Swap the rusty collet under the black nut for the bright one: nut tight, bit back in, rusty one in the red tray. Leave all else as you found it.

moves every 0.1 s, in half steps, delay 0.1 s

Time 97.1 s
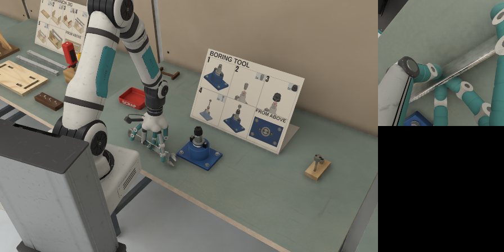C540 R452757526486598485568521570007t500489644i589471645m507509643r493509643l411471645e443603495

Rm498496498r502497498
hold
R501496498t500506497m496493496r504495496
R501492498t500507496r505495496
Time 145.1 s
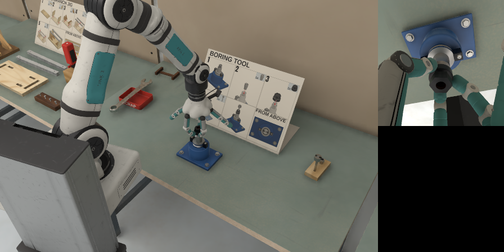C540 R497731516500600500491500400027t500479646i608465634m512518646r486517646l392465633e449591470

R501496498502394499500i494502505l506502505
R501496498500394500500i494502504l506502504
R501496498500396500500i495502503r508493496l506502504
R501496498500396500500l506502504
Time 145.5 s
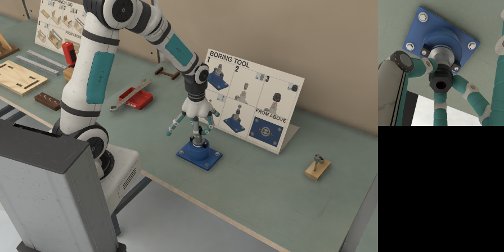C540 R497731516500600500563500423027t500479646i600468640m512517646r486517646l399467638e449591470

R501496498500394500500t500509496i496501503r508494496l507502504
R501496498500394500500i494502503l507502504
R501496498500396500500i496501503l507502504
R501496498500396500500i500500499l506502503
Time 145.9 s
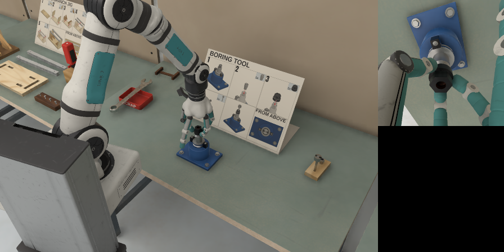C540 R497731516500600500598500479027t500478646i596469642m513517646r487517646l405469642e449591470

R500496500500394500500i499500500
R500498500502394501500i501500499l502501501
R501498498502394501500i497501501
R501496498501396498500
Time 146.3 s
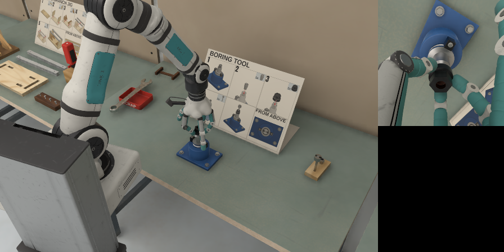C540 R497731516500600500584500554027t500478646i594469643m513517646r487517646l411471645e449591470

R499496498501396498500
R498496499500394500500i497501501r506494496
R501496498500394500500
R499498498501394498500
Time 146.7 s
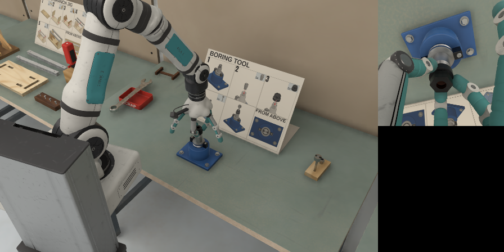C540 R497731516500600500513500599027t500478646i590471644m513517646r487517646l411471645e449591470

R499496498501396498500
R499496498500396500500
R501498498500394500500
R501496498500394500500
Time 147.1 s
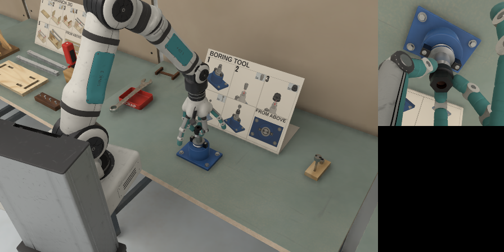C540 R497731516500600500448500585027t500479646i589471645m513518646r487517646l411471645e449591470

R499496498500394500500
R499498498500396500500
R499498498501396498500
R499496498501394498500
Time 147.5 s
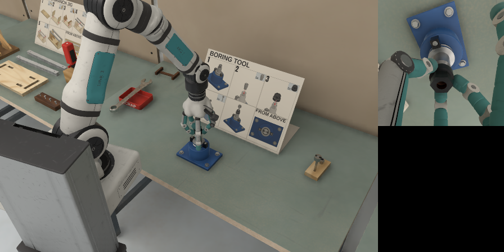C540 R497731516500600500401500515027t500479646i589471645m513518646r487517646l411471645e449591470

R501496498500404500500
R501498498500422500500
R501496498500448500500m494494496
R499490498500476500500
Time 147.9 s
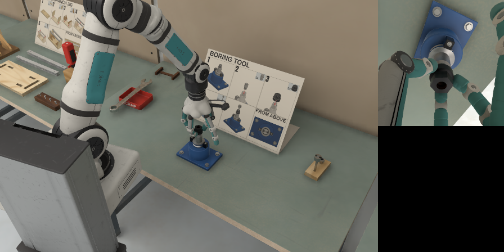C540 R497730516500600500412500453027t500479646i589471645m513518646r487517646l411471645e448591470

R501484498
R499474496t500505497m496496497r505496497
R499470496m496496498
R499470498t500506497m495496498
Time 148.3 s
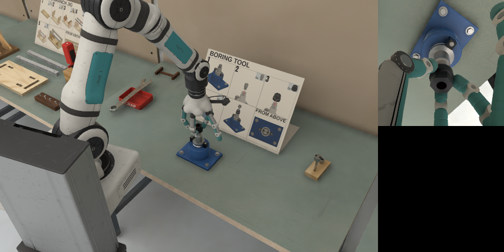C540 R497726516500600500415500448027t500479646i589471645m513518646r487518646l411471645e446589468

R500478500500500500500t500508496m494495497r506495496
R500488500t500506497m495495497r505495497
hold
Rt500505498
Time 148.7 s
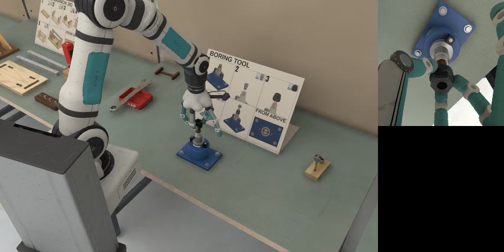C540 R497723516500600500415500448027t500479645i589471645m513518646r488518646l411471645e445588467

hold
R501494496
R504484495
R517478490500504500500
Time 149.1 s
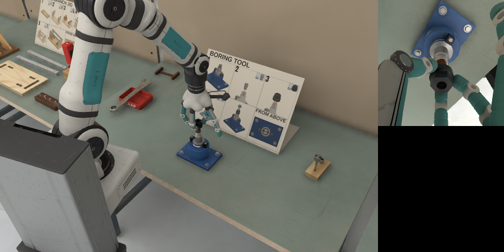C540 R498722516500600500415500448027t500479646i589471645m513518646r487518646l411471645e444588466

R541478481500510500500
R570482468500516500500
R593490458500520500500
R605502453500522500500
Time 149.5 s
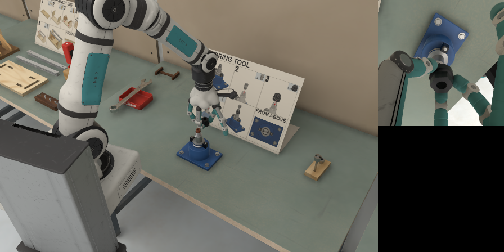C540 R506719513500600500411500454027t500479646i589471645m513518646r487518646l411471645e447588464

R605512453500524500500
R591528458500520500500t500507497m494495497
R570548468501516498500t500508496m494494496r506494496
R546564478499510498500t500509496m493494496r506493496
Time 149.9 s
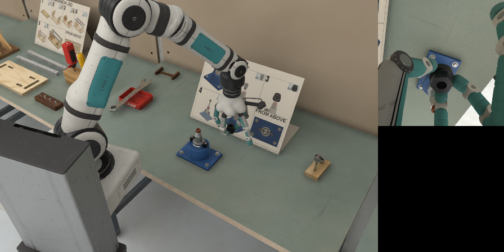C540 R527722503499600501405499468027t500479646i589471645m513518646r487518646l411471645e459594465

R522570488499506498500
R509570496
R501568498m494493496
R499564498
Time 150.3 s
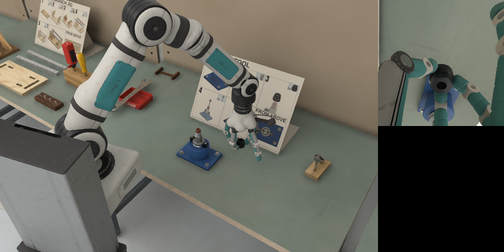C540 R534736501499600500404500474027t500479646i589471645m513518646r487517646l411471645e470602468

R497564497
R498562499
R498560499
R498550499
